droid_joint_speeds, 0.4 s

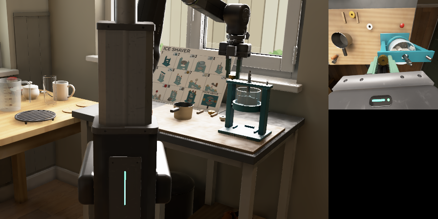R joints 49 27 81 0 72 167, 328 -402 233, 0 0 -100, -58 -82 0, 27. Torso joints 433. Base. Camera -1136 -4 505, 96 -9 -27, -9 -100 3

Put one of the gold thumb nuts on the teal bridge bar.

[0.00, 0.00, 0.00, 0.00, 0.00, 0.00, 0.66, 0.000, 0.000, 0.000, 0.000]
